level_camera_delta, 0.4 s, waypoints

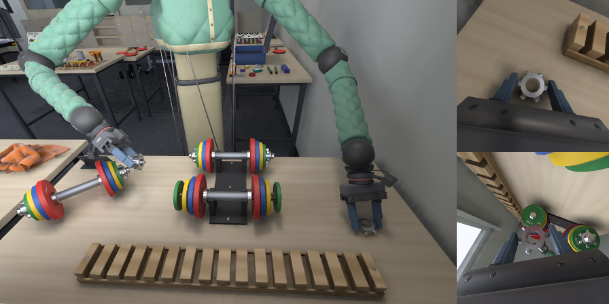R -304 411 513, 74 53 -42, 4 58 81, 58. L 383 547 366, 7 76 -64, -99 0 -10, 58. Base. Camera 1365, -2 59 80, 100 3 0

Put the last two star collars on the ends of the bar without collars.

R512509491500500500490 L497485501503497503490 B500500500
